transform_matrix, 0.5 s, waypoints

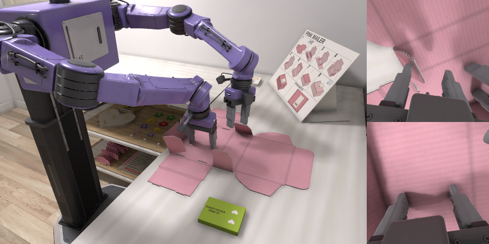R 526 -15 817, 3 21 -98, 99 -12 0, 69. L 628 62 870, 0 -11 -99, -64 -76 9, 50. Base. Camera 737 -749 1336, -31 81 -50, 94 34 -3
right matrix: 0.117 0.993 0.029 0.526 0.971 -0.120 0.209 -0.015 0.211 0.003 -0.977 0.817; gripper: 0.069
left matrix: 0.767 -0.642 0.002 0.628 -0.637 -0.762 -0.114 0.062 0.075 0.086 -0.993 0.870; gripper: 0.050
base: 0.000 0.000 0.000

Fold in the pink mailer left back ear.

right matrix: 0.122 0.992 0.017 0.525 0.971 -0.123 0.205 -0.014 0.205 -0.009 -0.979 0.804; gripper: 0.070
left matrix: 0.291 -0.956 -0.028 0.623 -0.944 -0.282 -0.169 0.058 0.153 0.075 -0.985 0.822; gripper: 0.090
base: 0.000 0.000 0.001
